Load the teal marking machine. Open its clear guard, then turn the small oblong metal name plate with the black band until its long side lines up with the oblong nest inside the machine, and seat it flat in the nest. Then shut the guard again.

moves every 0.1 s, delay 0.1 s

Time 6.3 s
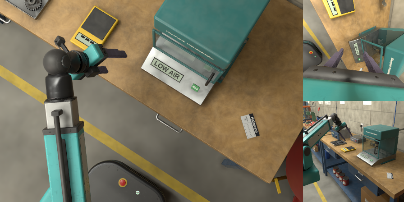C581 R471798327546587521580450534061e439745289

R550503479512528512500
R551503480512528511500
R551504480512528510500
R552505481512528510500
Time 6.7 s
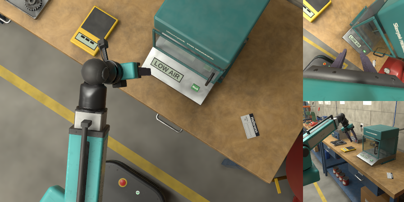C581 R492800319538590519592463490056e461744282

R552505481513528510500
R553506482513528509500
R553507482513528509500
R553509483513528509500
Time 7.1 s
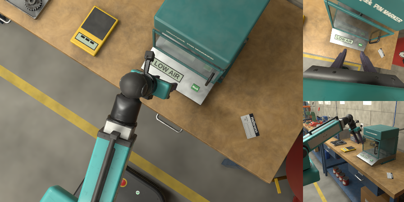C581 R517803310533592523581485443056e482746273

R549511486512525507500
R542513490509520505500
R531513495506513504500
R520511500503507502500
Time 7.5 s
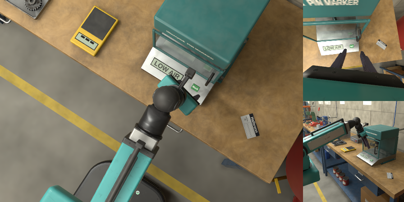C581 R532808306531591525565499424056e497750268

R511507501501503500500
R504504502
hold
hold
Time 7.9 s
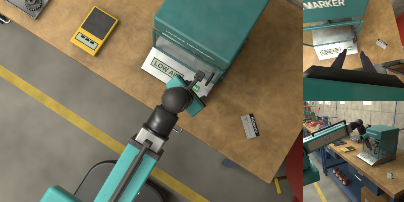C581 R534810307532591525563500422056e499752268

R501500500500500500486
R503503502
R507507505
R513513510
R519518515
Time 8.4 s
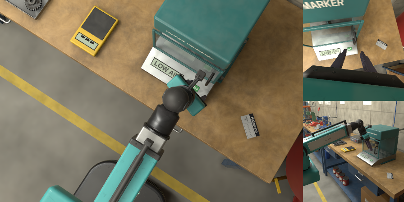C581 R537813309532591525563500422042e502754270

R521518516
R519515515
R513509511
R509506507
